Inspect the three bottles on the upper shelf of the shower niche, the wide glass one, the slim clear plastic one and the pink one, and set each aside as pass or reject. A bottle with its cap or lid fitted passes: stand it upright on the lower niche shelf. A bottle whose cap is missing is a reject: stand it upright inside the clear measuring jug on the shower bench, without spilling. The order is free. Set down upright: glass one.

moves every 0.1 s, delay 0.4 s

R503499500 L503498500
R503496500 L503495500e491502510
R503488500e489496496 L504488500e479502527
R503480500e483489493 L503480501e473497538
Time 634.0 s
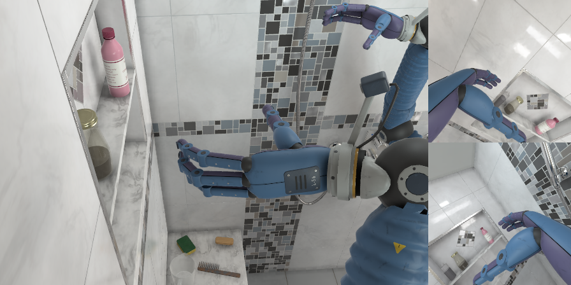C543 R583609476415506448448482584116t515473639i523611642m506611642r489611637e664725520 L507585353448521583584494554116t515527639i523389642m506389642r489388637e538678262

R502475500e483484492 L502475501e474492543
R502471500e485480492 L502471500e478488546
R503474500e487482493 L503473500e483488540
R503478500e490485495 L503477501e486489533
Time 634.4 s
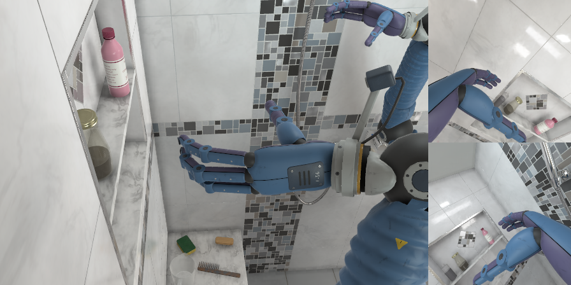C543 R583605476415506449448482584116t515473639i523611642m506611642r489611637e662724519 L507582353449521583584494554116t515527639i523389642m506389642r489388637e534678267

R502480500e491487496 L502479501e487490530
R502480500e489487496 L501480501e490489524
R502485501e489491496 L501485501e492489511
R501492500e489498497 L502492501e495495502
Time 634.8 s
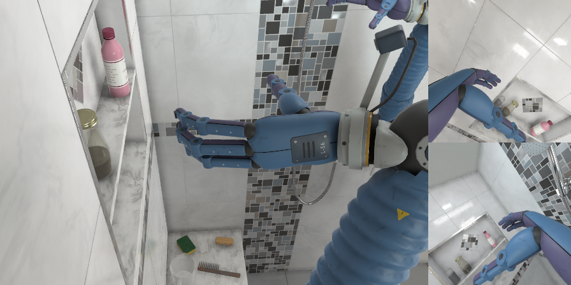C543 R583596476415507448448482583116t515473639i523611642m506611642r489611637e656715516 L507572353449521583584493553116t515527639i523389642m506389642r489388637e526672285

R502497499e492502497
hold
L504497500
hold
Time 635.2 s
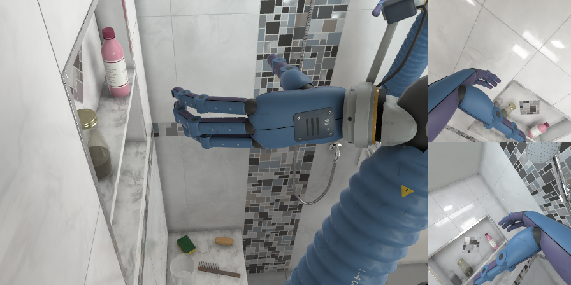C543 R583588477415507449448482584116t515473639i523611642m506611642r489612637e652708514 L507564353449521583584493554116t515527639i523389642m506389642r489388637e523667294

hold
L500502509500499501500t500497501i500503500m500503500r500503500e498504496
L497507518t500494502i500507500m500507500r500507500e498505491
L493513529500498501500t500492502i500509500m500510500r500510500e499505488
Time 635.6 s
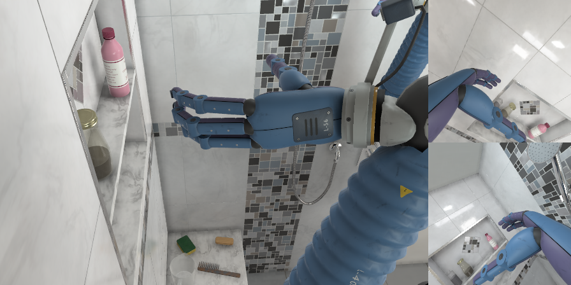C543 R583588476415507449448482584116t515473639i523611642m506611642r489612637e650708513 L506565353448521583584493554116t515527639i523389642m506389642r489388637e522666293

L490518537500497501500t500490501i500510500m500511500r500510500e496507497
L488521543499496501500t500491502i500510500m500510500r500510500e492511510
R503498502 L489522547499496502500t500494502i500505500m500505500r500505500e490512519
L489523548499496502500i500505500m500505500r500505500e490512521
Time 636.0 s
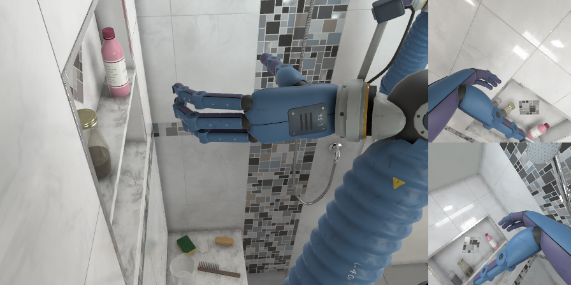C543 R583588476415507449448482584116t515473639i523611642m506611642r489612637e650708513 L506566357447521582584494555116t515524640i523393642m506392642r490392637e522667291

L488523548500496501500t500495501i500501500m500501500r500504500e491512521
R503498499 L488522546500497501500t500491502i500505500m500502500e492511522
L488523545499496502500t499500500i500501500m500501500r500501500e492511524
L488523545499496502500t500498500i500501500r500501500e493510525
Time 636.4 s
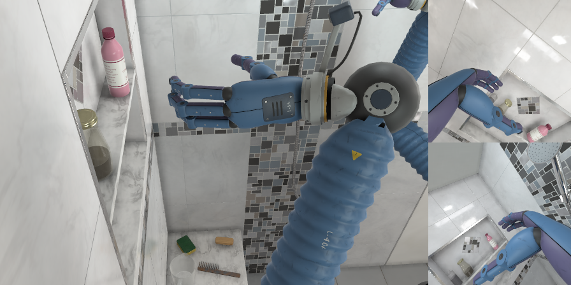C543 R583588477415507449448482584116t515473639i523611642m506611642r489612637e650708513 L499577376442521579580497560093t515513643i523404642m506405642r490404637e520670294

L488522546500496502500t500493502i500505500m500504500e494509527
L488523547500496501500t500502499i500501500m500501500e495510528
L487522547500496501500t500500498i500501500e496510529
L485522547499496502500t500504496i500498500m500499500e497510529
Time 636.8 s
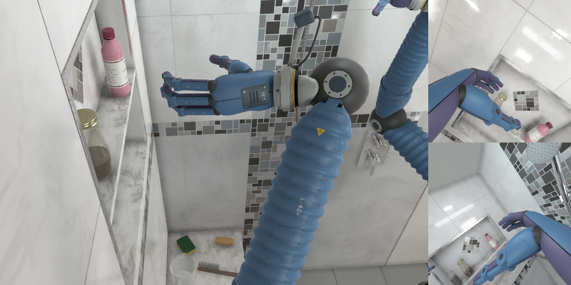C543 R583588476415507449448482584116t515473639i523611642m506611642r489612637e650708513 L492587396437520575576499564086t515508644i523408642m506407642r490407637e517674303

L484522545499496502500e498508529
L483522544500496502500e498510530
L481521543500496502500e499510531
L479522543500497501500e500510532
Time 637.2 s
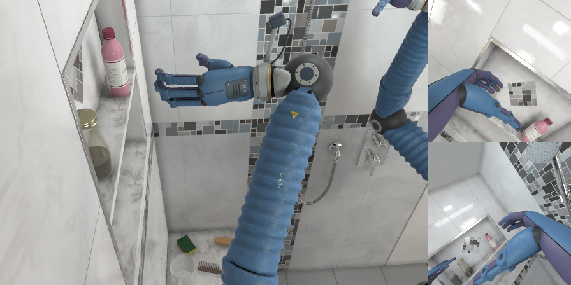C543 R583588477415507449448482584116t515473639i523611642m506611642r489612637e650708513 L485598416433519571573500569085t515509643i523410642m506408642r490408637e515677313

L478522543500497501500e501510533
L477521542500496502500e502509533
L476521542499496502500e502515538
L475520540499496502500e504515539
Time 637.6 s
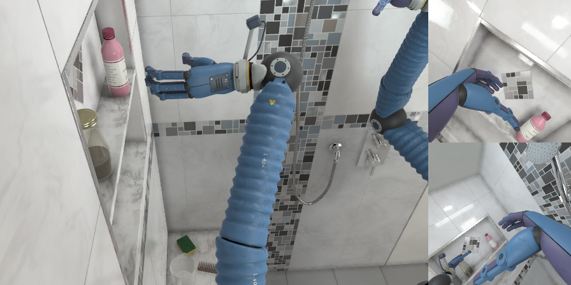C543 R583588477415507449448482584116t515473639i523611642m506611642r489612637e650708513 L477608435428518567569503573085t515508641i523409642m506408642r490408637e515680325

L473521539500496502500e506513537
L474518536500497502500e507510534
L477516531500497501500e508508531
L483511522e507505525
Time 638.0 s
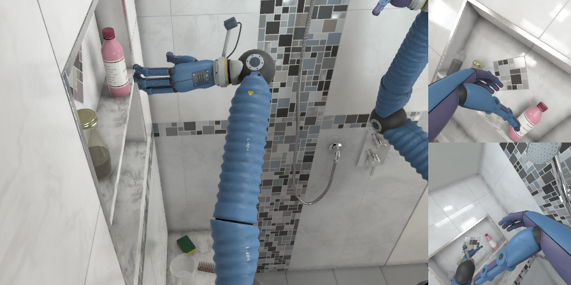C543 R583588477415507449448482584116t515473639i523611642m506611642r489612637e650708513 L467616450425518564565504576085t515508641i523409642m506408642r490408637e516684339

L489507514501499501500e506503518
L495502505e503504511
hold
L501498498500500500500
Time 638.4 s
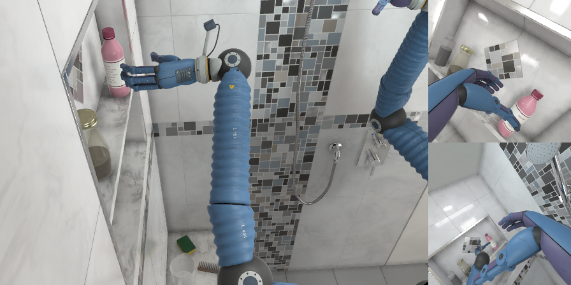C543 R583588477415506449448482584116t515473639i523611642m506611642r489612637e650708513 L454626468421517559561506579085t515508641i523409642m506408642r490408637e518687352

hold
hold
hold
hold
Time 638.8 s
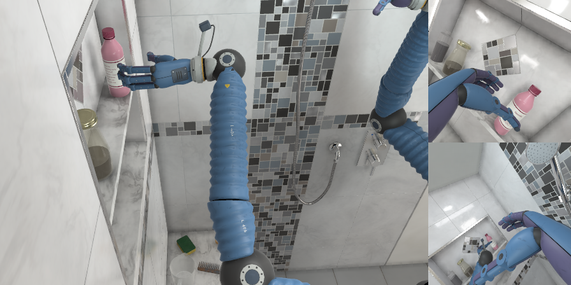C543 R583588477415506449448482584116t515473639i523611642m506611642r489612637e650708513 L452627470421516559561506579085t515508641i523409642m506408642r490408637e520688356

L501497497
L502496497
hold
hold
hold
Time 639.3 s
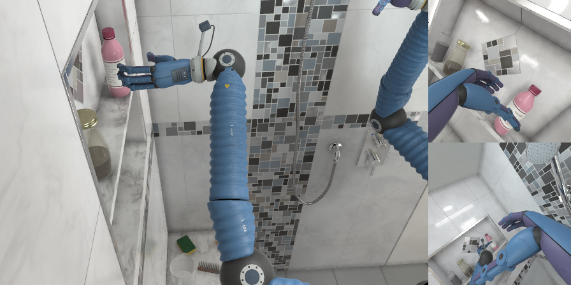C543 R583588477415506449448482584116t515473639i523611642m506611642r489612637e650708513 L452627471421516559560506579085t515508641i523409642m506408642r490408637e520688356

L493501501
L484503505
L475506509
L472507513e508502519
L477506514
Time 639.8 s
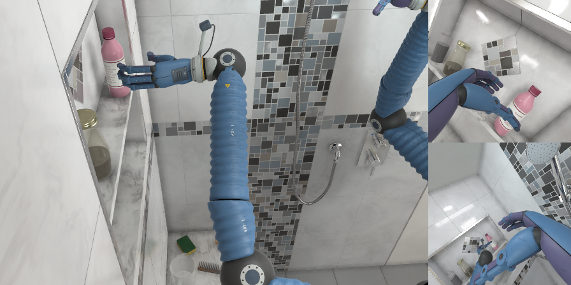C543 R583588477415506448448482584116t515473639i523611642m506611642r489612637e650708513 L452627470421516559560506579085t515508641i523409642m506408642r490408637e520688356

L485503514
L490503514
L492502513
L493502511
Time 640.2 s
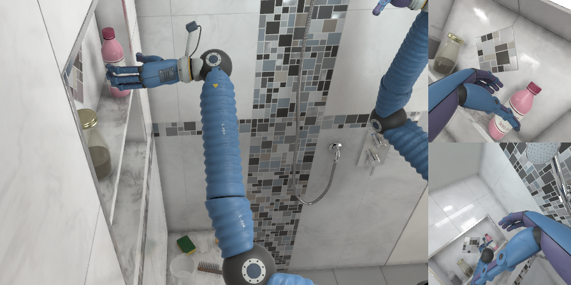C543 R583588477414506449448482584116t515473639i523611642m506611642r489612637e650708513 L443630475421517559561506579085t515508641i523409642m506408642r490408637e521689361

L494501509
L496500504
hold
hold
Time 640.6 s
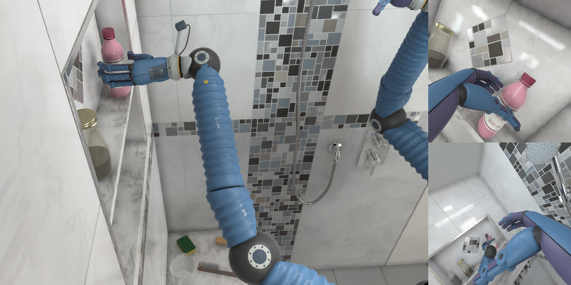C543 R583588477415506449448482584116t515473639i523611642m506611642r489612637e650708513 L437632481421516559561506579085t515508641i523409642m506408642r490408637e525688368

hold
hold
hold
hold
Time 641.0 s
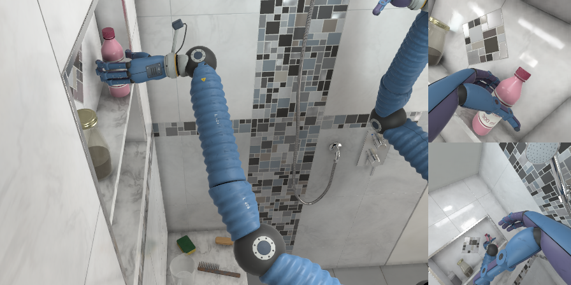C543 R583588477415506449448482584116t515473639i523611642m506611642r489612637e650708513 L435633484421516559560506579085t515508641i523409642m506408642r490408637e527688372

hold
Lt500496501i500503500m500503500r500504500
Lt500495501i500505500m500505500r500505500
Li500505500m500505500r500505500
Lt500496501i500505500m500505500r500505500
Lt500495501i500505500m500505500r500505500
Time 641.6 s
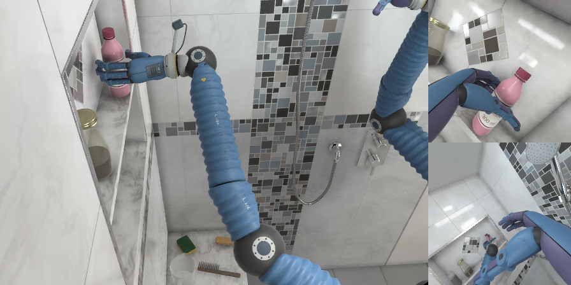C543 R583588477415506449448482584116t515473639i523611642m506611642r489612637e650708513 L435633484421516559560506579085t515508641i523409642m506408642r490408637e527688372

Li500505500m500505500r500505500
Lt500496500i500505500m500505500r500505500
Lt500496500i500505500m500505500r500505500
Lt500501500i501500500m500501500r500505500
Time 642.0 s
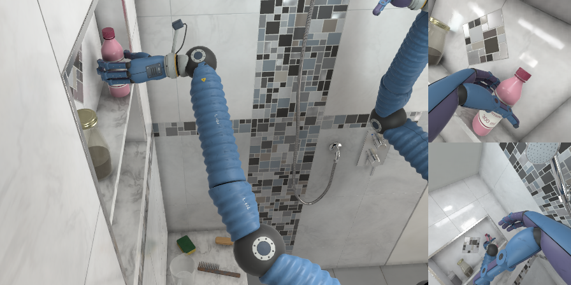C543 R583588477415506449448482584116t515473639i523611642m506611642r489612637e650708513 L435633484421516559560506579073t515503642i523415642m506415642r490415637e527688372

Lt500493501i500504499m500502499r500501500
Lt500483503i499509498m500505498r500502500
Lt500474503i498514497m500507498r500503499
Lr500504499
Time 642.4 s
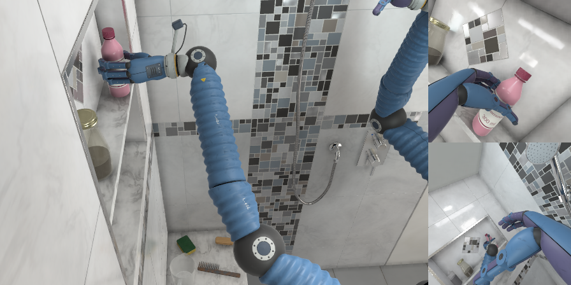C543 R583588477415506449448482584116t515473639i523611642m506611642r489612637e650708513 L435633484421516559560506579064t515498643i523420642m506419642r490420637e527688372

Lt501478502i499516497m500509498r500505499e503510512
Lm500510498e503517517
Le503519519
Le504517519
Le505516519
Le507518520
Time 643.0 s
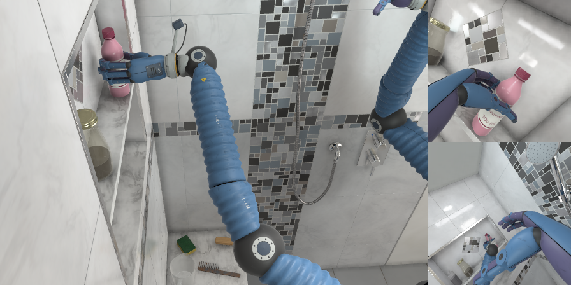C543 R583588477414506449448482584116t515473639i523611642m506611642r489612637e650708513 L435632484421516559560506579059t514494644i523420642m506419642r489420637e527689373

Le508516520
Le509515520
L505494498
L513487499
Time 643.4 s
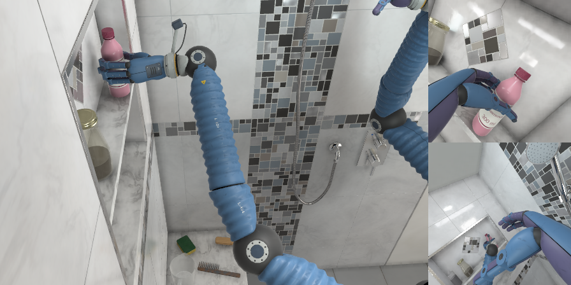C543 R583588477415506448448482584116t515473639i523611642m506611642r489612637e650708513 L435633484421517559561506579059t515493645i523420642m506420642r489421637e528697378

L527485498
L542489499
L547503496500498500500
L544517492500496500500
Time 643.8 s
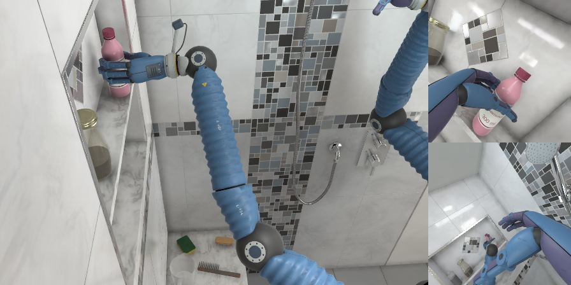C543 R583588477415506449448482584116t515473639i523611642m506611642r489612637e650708513 L435632484421517559561506579058t515493645i523421642m506420642r489421637e530703384

L529533486500493499500
L513544481500492499500
L503551478500491499500e485538486
L501552477499491499500e487539486
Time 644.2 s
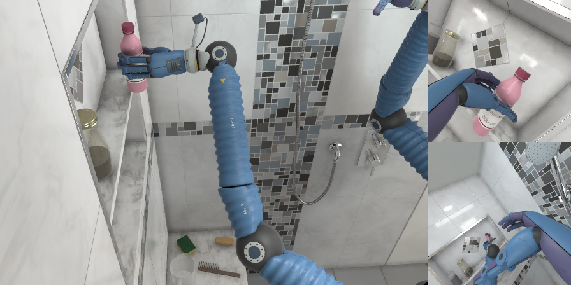C543 R583588477415506449448482584116t515473639i523611642m506611642r489612637e650708513 L448629485421516559560506579058t515493645i523420642m506420642r489421637e529706384

L502551476499490499500e492543492
L503551478500490499500e495543493
L503551479500491499500e494539489
L503550478500491499500t501481501m500509498e494536487
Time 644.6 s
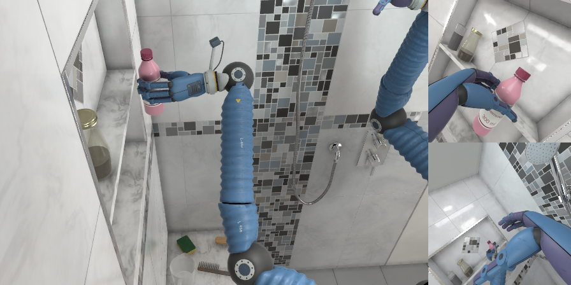C543 R583588477415506448448482584116t515473639i523611642m506611642r489612637e650708513 L458647478415517550551506586058t515493645i523421642m506420642r489421637e523722380

L502553478499490499500e501546495
L502551479499490499500e510555504
L501547480500491499500e515557507
L501542482500492499500e515549506
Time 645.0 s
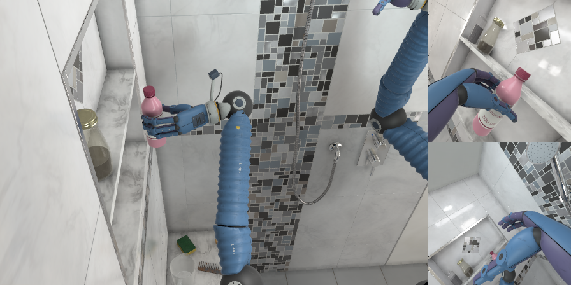C543 R583588477415506449448482584116t515473639i523611642m506611642r489612637e650707513 L459669468409518538539505592058t515493645i523421642m506420642r489421637e520739375

L502532486500493499500
L502521490500495500500e508522502
L501510493e506514502
Le505508504
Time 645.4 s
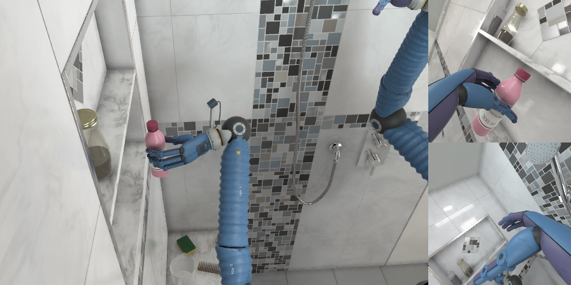C543 R583588477415506448448482584116t515473639i523611642m506611642r489612637e650708513 L459691459405519526528506596060t515495644i523421642m506420642r489421637e522760374

hold
hold
hold
L492499498
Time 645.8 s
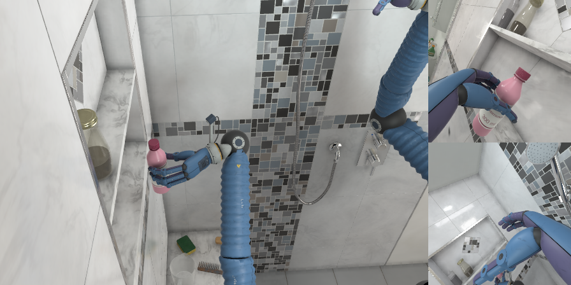C543 R583588477415506448448482584116t515473639i523611642m506611642r489612637e650708513 L460701455404520520521505598060t515495644i523421642m506420642r489421637e525771373

L483500497
L474501496
L468501496
L465501496500500500500e496492497
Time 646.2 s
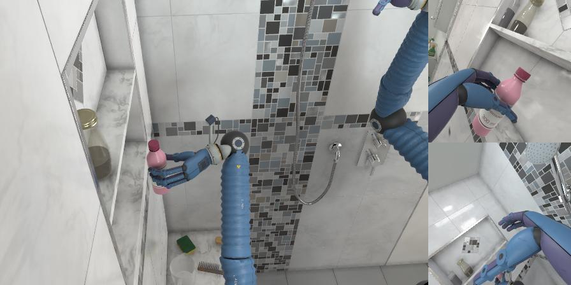C543 R583588477415506449448482584116t515473639i523611642m506611642r489612637e650708513 L459702455404520520521505598060t515495644i523421642m506420642r489421637e525771374

L466502496
L469503496
L474505496
L485507497t502480502i499515498m500508499
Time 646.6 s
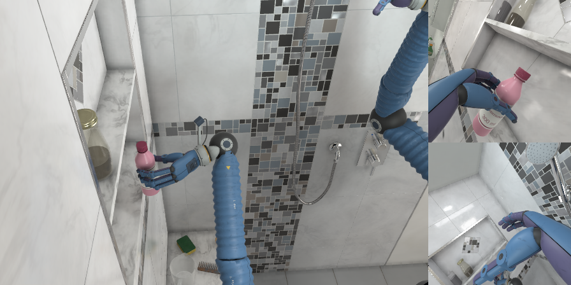C543 R583588477415506449448482584116t515473639i523611642m506611642r489612637e650708513 L449703454404520519521505598060t515495644i523421642m506420642r489421637e524770373

L494507498
L500504498
hold
hold
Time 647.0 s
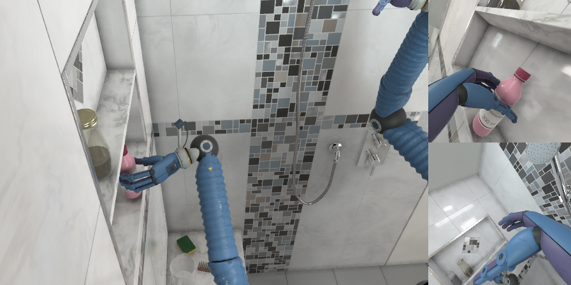C543 R583588477415506449448482584116t515473639i523611642m506611642r489612637e650708513 L435705453404520519521506598060t515495644i523421642m506420642r489421637e523768372

hold
hold
L500499499t500491501i499508499m500504499r500502500
Lt499500500i499500500m500501500r499500500
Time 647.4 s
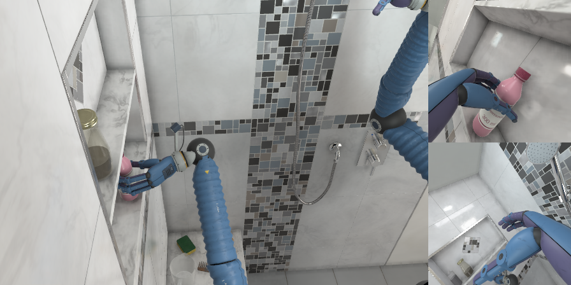C543 R583588477415506449448482584116t515473639i523611642m506611642r489612637e650708513 L434708453404520519521506598059t516494644i523421643m506420643r489421637e523769371

Lt500501500i500499500m500499500r500499500
hold
Lt500499500i500499500m500499500r501499500
Lt499500500i500499500m500499500r500498500
Lt500504500i500495500m500495500r500495500
Lt500509498i500491499m500492499r500491500
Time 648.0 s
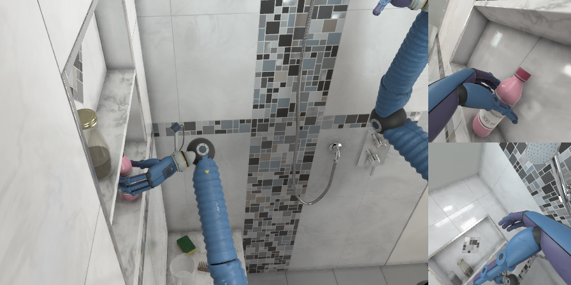C543 R583588477415506449448482584116t515473639i523611642m506611642r489612637e650708513 L434708453404520519521506598063t516497644i523419643m506419643r489420638e523769371

Lt500514496i500491499m500491499r500490500
Lt499513496
Lt499505499i500498500
Lt500499500
L505497496
L513495491
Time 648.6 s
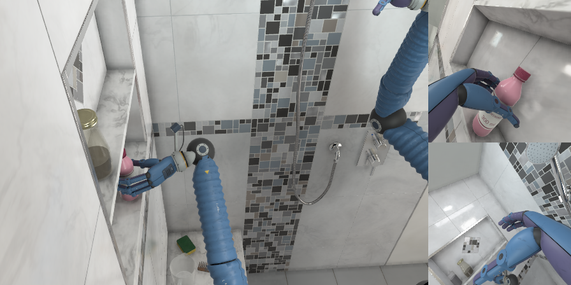C543 R583588477415506449448482584116t515473639i523611642m506611642r489612637e650708513 L434708453404520519521506598080t516506642i523410642m506411642r490411638e523769371

L522492486
L531488483e506516501
L539485484e514521511
L546483488e517520516
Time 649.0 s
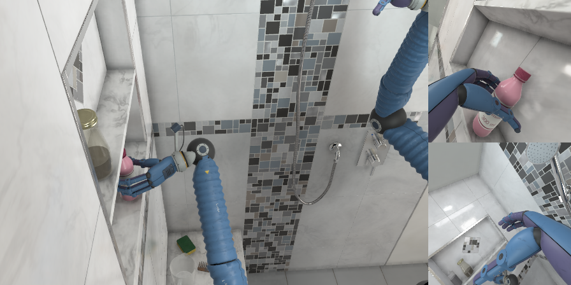C543 R583588477415506449448482584116t515473639i523611642m506611642r489612637e650708513 L434708453404520519521506598087t515510641i523408642m506408642r489408638e523769371

L546475488500498499500
L538466485499497497500
L524457480498495496500
L509452477497494495500e497467514
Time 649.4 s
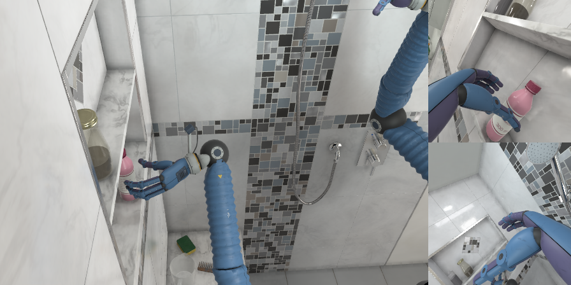C543 R583588477415506449448482584116t515473639i523611642m506611642r489612637e650708513 L446704447404520520521506598086t515509641i523408642m506408642r489408638e525776371

L499449475497494494500e501465520
L496448475497494493500e505465523
L495449475497493493500e507463524
L496448476497493494500e506461520
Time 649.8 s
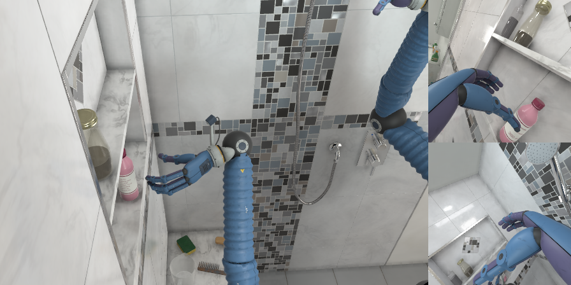C543 R584588477415506448448482584116t515473639i523611642m506611642r489612637e650708513 L462692441404524516518506598086t515509641i523408642m506408642r489408638e527773375

L495448475497493494500e505457517
L495448475497493494500e505455514
L495448474498493494500e505451512
L495449475497494494500e504451507
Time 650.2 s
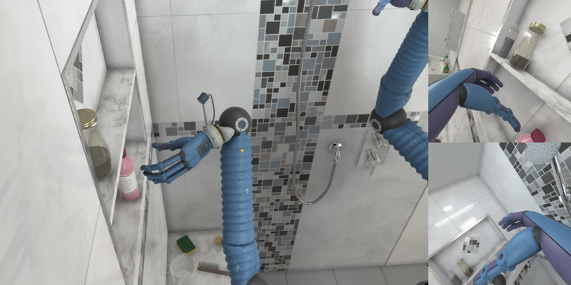C543 R583588477415506449448482584116t515473639i523611642m506611642r489612637e650708513 L461671431406534506510509599086t515509641i523408642m506408642r489408638e528757384

L494450474497494494500e505450505
L494450474497494494500e506447503
L495453476497494494500e507449500
L496456479498495495500e507451497
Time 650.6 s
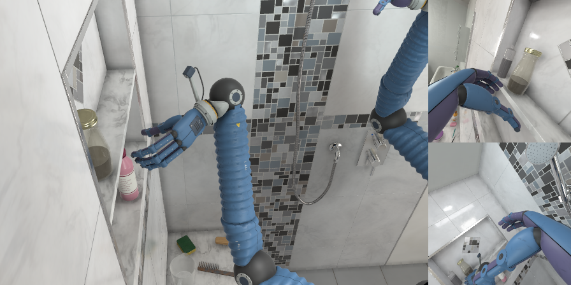C543 R583588477415506449448482584116t515473639i523611642m506611642r489612637e650708513 L459650421410543495501513599086t515509641i523408642m506408642r489408638e529738390

L497466483499496496500e507462497
L498478487499497498500
L499486492499499499500
hold
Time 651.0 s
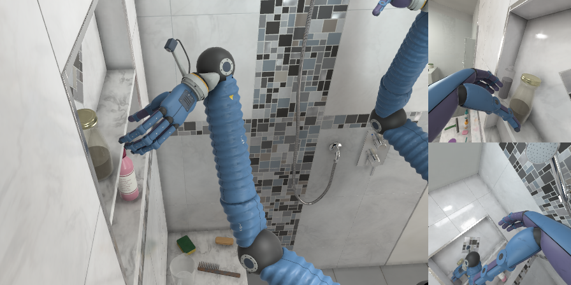C543 R583588477415506449448482584116t515473639i523611642m506611642r489612637e650708513 L456631410415551485493518598086t515509641i523408642m506408642r489408638e532715390

L500498498500500500500
hold
hold
L493502497t500497501i500502500m500502500r500502500
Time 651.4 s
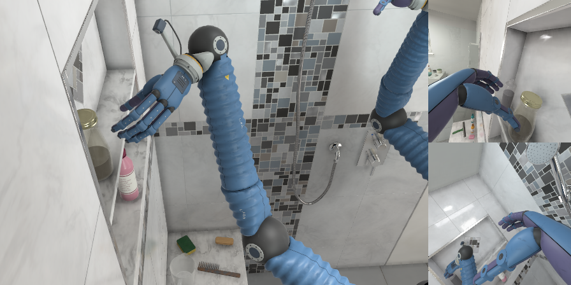C543 R584588477415506449448482584116t515473639i523611642m506611642r489612637e650708513 L456621406418554480489520597086t515509641i523408642m506408642r489408638e533703389

L484505497t500496501m500501500
L474509498t500492503i500504500m500502500
L470511498t500499500i500501500m500501500
L473512499
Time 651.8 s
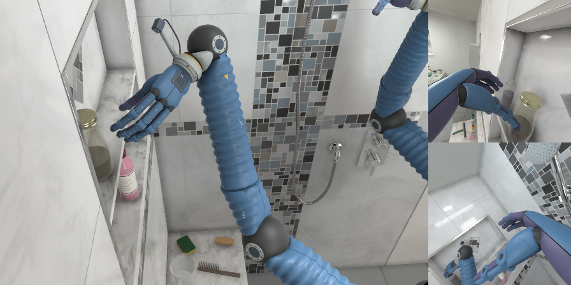C543 R583588477415506448448482584116t515473639i523611642m506611642r489612637e650708513 L455620406419555480490520597086t515509641i523408642m506408642r489408638e534702389

L479510499m500501500
L484509499
L486508499t500501500
L488507500
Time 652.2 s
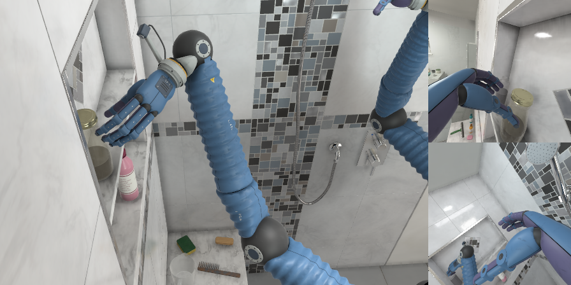C543 R583588477415506449448482584116t515473639i523611642m506611642r489612637e650708513 L446624406419555480489520597078t515503643i523411642m506410642r489410638e532702387

L490505500
L494503499
hold
hold
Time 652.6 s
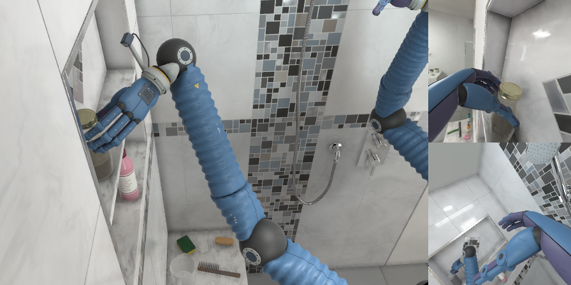C543 R583588477415506449448482584116t515473639i523611642m506611642r489612637e650708513 L437629406419555480490520597080t515506642i523411642m506411642r489410638e532703386

hold
hold
hold
hold
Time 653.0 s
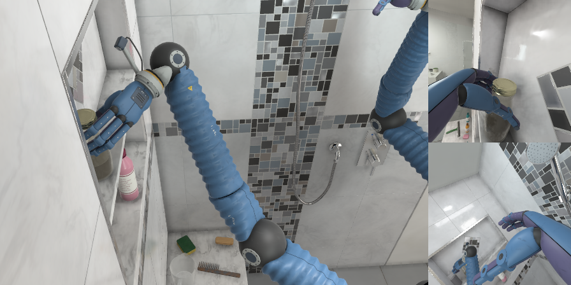C543 R583588477415506449448482584116t515473639i523611642m506611642r489612637e650708513 L434631407419555480490520597081t515506642i523411642m506411642r489410638e531703386

hold
Lt500497500i500504500m500503500r500503500
L502498498t500496501i500505500m500505500r500505500
Lt500496501i500505500m500505500r500505500
Lt500495501i500505500m500505500r500505500
Li500505500m500505500r500505500
Lt500496500i500505500m500505500r500505500
Lt500496500i500505500m500505500r500505500
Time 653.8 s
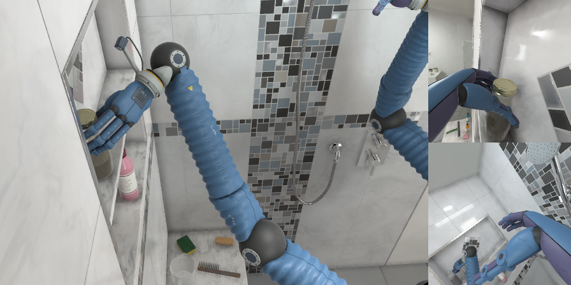C543 R583588477415506449448482584116t515473639i523611642m506611642r489612637e650708513 L434631407419555480490520597074t515503642i523415642m506414642r490413638e531703386

Lt500495501i500505500m500505500r500505500
Lt499500500i500505500m501500500r500505500
Lt500499500i500501500m500501499r500501500
Lt500490502i500504499m500503499r500501499
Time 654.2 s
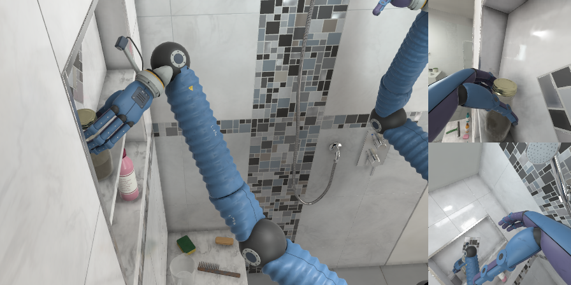C543 R583588477415506449448482584116t515473639i523611642m506611642r489612637e650708513 L435631407419555480490520597063t515498643i523421642m506420642r490419638e531703386

Lt501479503i499508498m500506499r500502499
Lt501473502i499512497m500508498r500504499
Lt501476502i499513497
L504495498i499515497m500510498
